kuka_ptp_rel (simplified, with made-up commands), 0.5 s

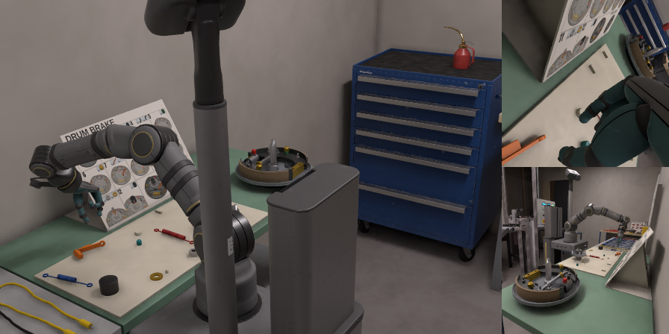R joints 13 47 32 68 -57 90 106, 551 -56 964, -17 0 -99, 7 -100 -1, 20, tips 13 17 104, 13 62 105, 5 37 63. Torso joints 547. Base. Camera -653 853 1689, 55 -74 -38, -81 -59 -3

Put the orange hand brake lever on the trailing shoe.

PTP_REL {A1 -6.80, A2 14.07, A3 -3.59, A4 -21.50, A5 4.34, A6 10.28, A7 9.59}
GRIP(20.5)
